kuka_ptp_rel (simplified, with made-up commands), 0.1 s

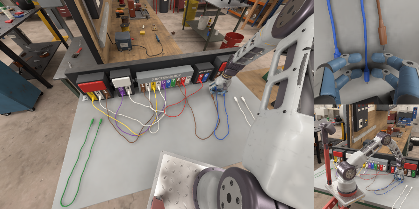R joints 6 55 88 0 36 -99, 875 -66 -2, 2 0 -100, -5 100 0, 18, tips 19 -17 131, 18 17 131, -18 17 130, -18 -17 130. Torso joints 484. Base. Head 16 55. Camera 243 210 594, 55 16 -82, 28 -96 0

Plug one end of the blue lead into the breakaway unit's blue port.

PTP_REL {A1 -0.02, A2 0.20, A3 -0.14, A4 0.00, A5 -0.06, A6 0.02}
GRIP(18.3)
